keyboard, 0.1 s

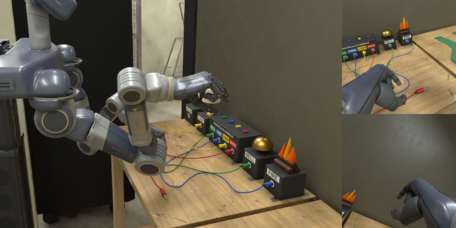R 130 287 902, 71 69 15, 68 -72 14, 14, tips 15 26 124, 15 68 125, 7 43 74, -10 40 66, -22 39 59. L -43 573 1169, 12 87 -48, -95 -3 -30, 14, tips 15 -26 124, 15 -67 125, 7 -43 74, -10 -40 66, -21 -39 60. Base. Camera 676, 1 33 94, 100 -2 0

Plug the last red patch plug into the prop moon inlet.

L> d5 f11 s13 x1
